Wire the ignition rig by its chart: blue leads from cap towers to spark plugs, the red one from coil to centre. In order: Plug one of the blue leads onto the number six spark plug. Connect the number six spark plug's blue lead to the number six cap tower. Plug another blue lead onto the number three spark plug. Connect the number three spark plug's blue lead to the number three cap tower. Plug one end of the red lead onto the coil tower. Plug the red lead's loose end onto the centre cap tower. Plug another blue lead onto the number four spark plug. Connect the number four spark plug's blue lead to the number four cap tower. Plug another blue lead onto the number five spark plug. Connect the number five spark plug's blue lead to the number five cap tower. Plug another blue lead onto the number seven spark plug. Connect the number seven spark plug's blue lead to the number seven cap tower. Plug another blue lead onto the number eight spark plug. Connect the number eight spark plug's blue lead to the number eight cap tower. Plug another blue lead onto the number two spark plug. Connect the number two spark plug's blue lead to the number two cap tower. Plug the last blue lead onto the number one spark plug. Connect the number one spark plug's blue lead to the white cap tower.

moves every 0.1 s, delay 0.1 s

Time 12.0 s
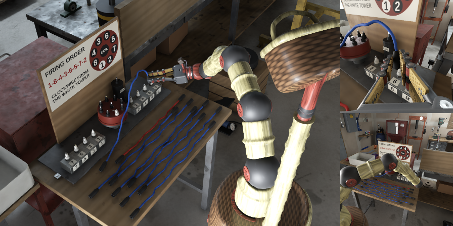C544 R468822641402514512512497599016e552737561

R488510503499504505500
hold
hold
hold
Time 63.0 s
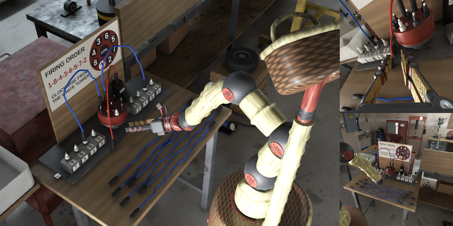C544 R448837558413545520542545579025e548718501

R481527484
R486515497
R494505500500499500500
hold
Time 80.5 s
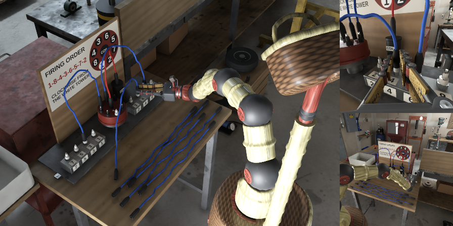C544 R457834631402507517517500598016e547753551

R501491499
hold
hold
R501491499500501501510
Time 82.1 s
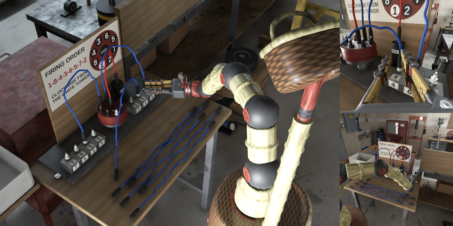C544 R469824622401511511509484598025e555740544

R499499450531479489500
R499500450532478490500
R500499450532476491500
R500498450532475493500
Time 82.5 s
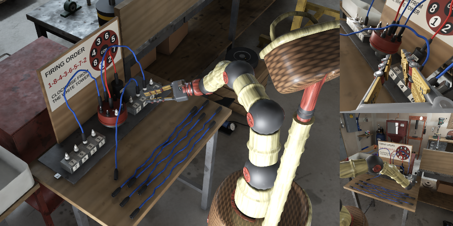C544 R468824603404525491478444580025e556733536

R500499451532474495500
R499499453531473496500
R497500455530471498500
R495500457530470499500
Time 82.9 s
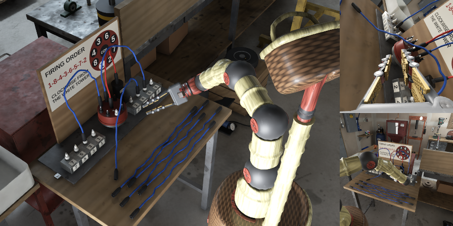C544 R468824584412538471453420537025e554728529

R494501459529469500500
R493501461529468501500
R491503463528467503500
R489503465526467504500
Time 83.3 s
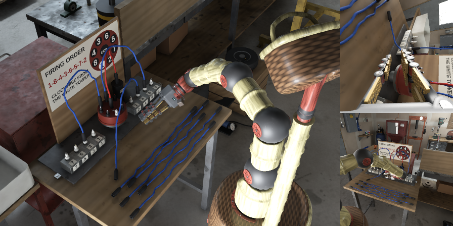C544 R465825569428552455450415481025e550726524

R488503467525466505500
R488503469524466505500
R487503470523465506500
R486503471522465507500
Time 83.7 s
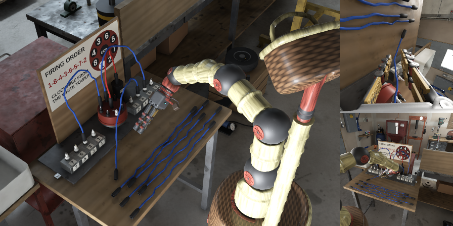C544 R459827557448565445477427435025e543725520

R485504472521464507500
R484504474519464507500
R483505475518464507500
R482506476517463508500
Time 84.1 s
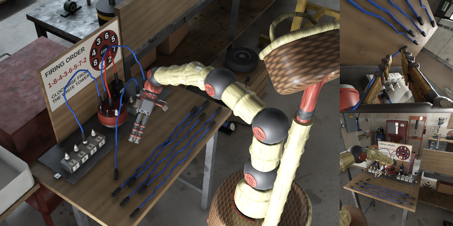C544 R452830545473578444528451417025e535726515

R481506476517463508500
R480505477516462508500
R480505477515462508500
R480506477514462507500
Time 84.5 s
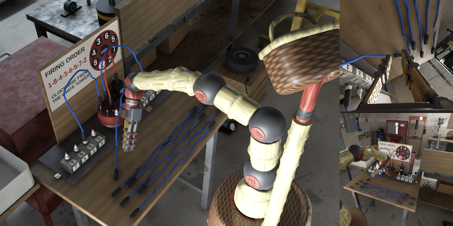C544 R445833537489587451568471433025e526728510

R480505478513461506500
R480506478512461506500
R480505479511463505500
R483505480509467504500
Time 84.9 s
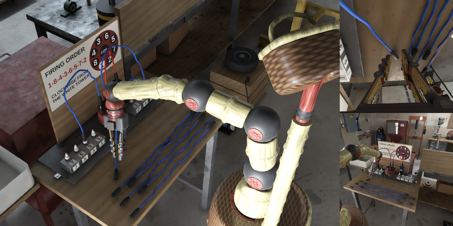C544 R435837528507594468597487481025e517730504

R487503485507474503500
R492502490504482502500
R496499496502491502500
hold
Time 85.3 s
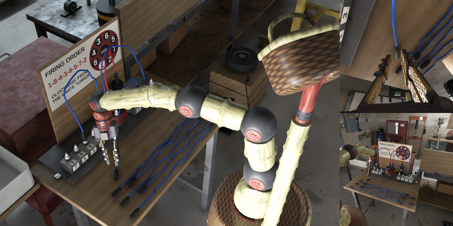C544 R432838524511596475599489503025e513731500

hold
R502499501500501500500
hold
R502501499
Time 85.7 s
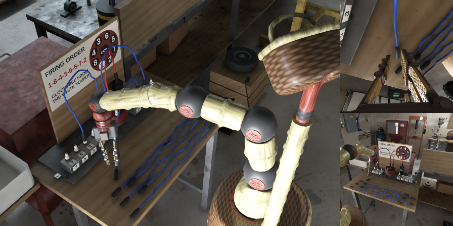C544 R432838524511596475599490502025e513730500

R503508498
R505518496
R506526495
R506528494
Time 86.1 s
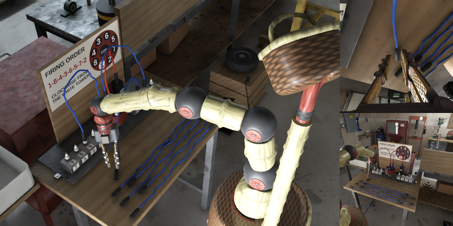C544 R433844523511596475599490502025e512732500

R506525494
R504517495
R502508498
hold
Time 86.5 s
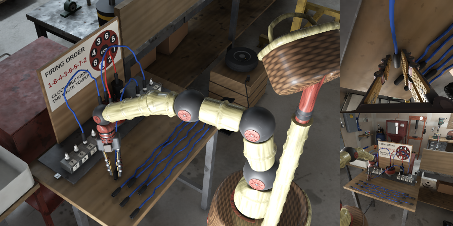C544 R434853521511596475599489502025e511735499

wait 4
R502498500
hold
hold
hold
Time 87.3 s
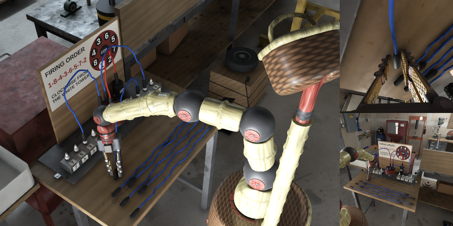C544 R434853521511596475599490502025e511735499

R501499501500500500475
hold
hold
hold
hold
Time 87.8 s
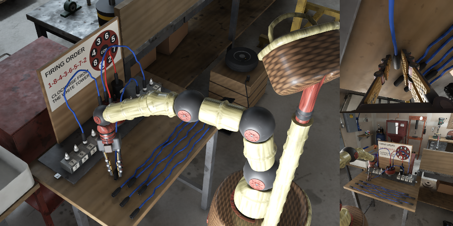C544 R434853521511596475599489502023e511735500

hold
hold
hold
R501498500
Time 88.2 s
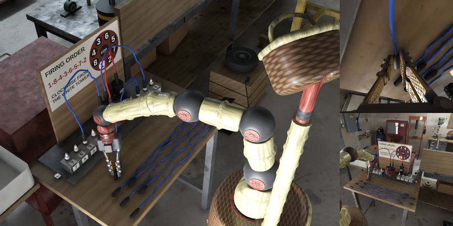C544 R434853521511596475599489502017e511735500

hold
hold
hold
R501495500
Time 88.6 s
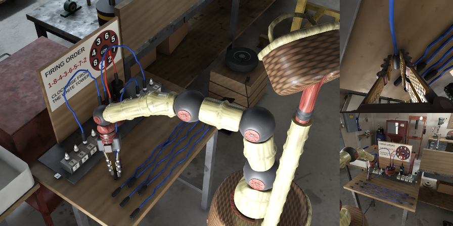C544 R434853521511596475599489502016e511735500

R501486501501500500500
R500475504506499500500
R499466514517496500500
R497464523528493500500
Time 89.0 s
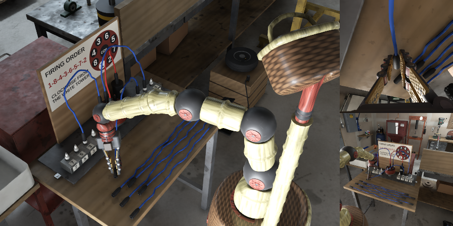C544 R434845524511598484599489503016e514730496

R494466531536491501500
R492469535539490502500
R491470539540488505500
R491468541538486508500
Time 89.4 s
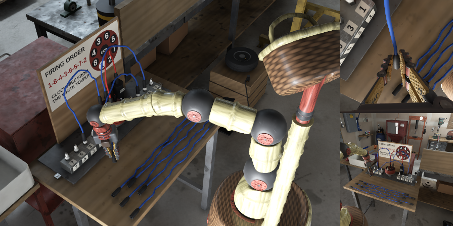C544 R432834535509595529599488510016e519724486

R491466543536483510500
R490463545533481512500
R488462547529479514500
R488461548524477515500
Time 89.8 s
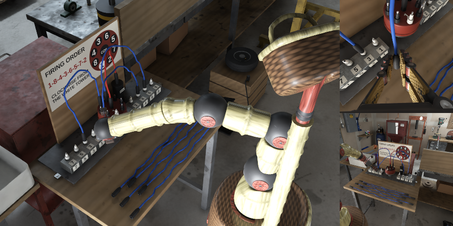C544 R427821553484571569596494529016e532724482

R488460549518476514500
R488461549514476512500
R486466549510477510500
R486477545507481506500
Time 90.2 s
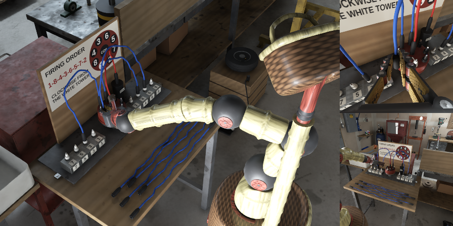C544 R422806573450548572582500557016e544728485

R488496533504489503500
R491509520502495501500
R495510508
hold
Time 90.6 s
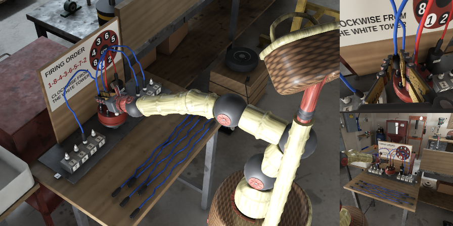C544 R416805585438543566573500568016e542732490

hold
hold
hold
hold
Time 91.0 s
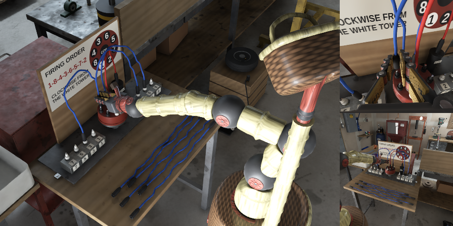C544 R417805585438543566573500568016e542732490

hold
hold
hold
hold
